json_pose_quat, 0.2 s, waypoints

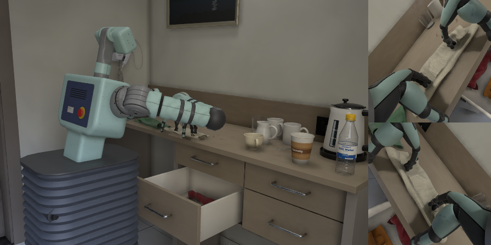R 503 -98 855, -4 -1 -100, 97 22 -5, 71, tips 13 -3 104, 18 81 105, 4 81 105. L 504 49 856, -4 1 -100, -97 23 4, 71, tips 13 3 105, 18 -81 106, 4 -81 105. Base. Camera -674 -1306 1259, 67 71 -20, 73 -69 2
{"right": {"position": [0.503, -0.098, 0.855], "rotation": [0.013, -0.624, -0.781, 0.019], "gripper": 0.071, "thumb": [0.013, -0.003, 0.104], "index": [0.018, 0.081, 0.105], "middle": [0.004, 0.081, 0.105]}, "left": {"position": [0.504, 0.049, 0.856], "rotation": [0.012, 0.621, -0.784, -0.019], "gripper": 0.071, "thumb": [0.013, 0.003, 0.105], "index": [0.018, -0.081, 0.106], "middle": [0.004, -0.081, 0.105]}, "base": [0.000, 0.000, 0.000]}

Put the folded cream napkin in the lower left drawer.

{"right": {"position": [0.496, -0.098, 0.855], "rotation": [0.014, -0.624, -0.781, 0.021], "index": [0.018, 0.080, 0.105], "middle": [0.003, 0.081, 0.105]}, "left": {"position": [0.497, 0.049, 0.856], "rotation": [0.013, 0.621, -0.784, -0.020], "middle": [0.003, -0.081, 0.105]}}
